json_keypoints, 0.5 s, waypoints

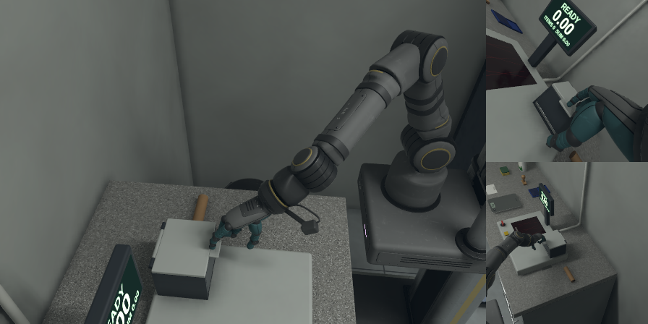R 477 322 136, 23 8 -97, 92 30 25, 41, tips 13 4 104, 12 78 105, 5 36 62. Camera 396 796 802, 9 -72 -68, -99 -11 -1
{"arm": {"points": [449.4, 311.9, 252.4, 449.3, 312.5, 128.6, 505.4, 331.0, 143.6], "thumb": [12.6, 3.6, 104.4], "index": [11.9, 78.1, 104.8], "middle": [5.4, 36.4, 62.4]}}

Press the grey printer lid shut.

{"arm": {"points": [453.3, 312.7, 262.9, 450.3, 312.0, 138.6, 509.9, 331.7, 153.9], "thumb": [12.6, -0.9, 104.5], "index": [13.2, 77.0, 105.9], "middle": [5.4, 36.4, 62.6]}}
